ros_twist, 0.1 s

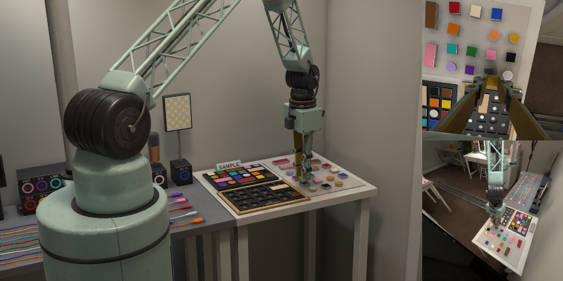R 753 398 61, 2 1 -100, -1 -100 -1, 27. Base. Camera -183 -1168 795, 34 88 -32, 93 -37 -4

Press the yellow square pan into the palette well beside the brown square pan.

twist: {linear: {x: -0.175, y: -0.099, z: 0.000}, angular: {x: 0.00, y: 0.00, z: 0.00}}
gripper: {position: 0.018}
cmd_vel: {linear: {x: 0.000, y: 0.000}, angular: {z: 0.00}}
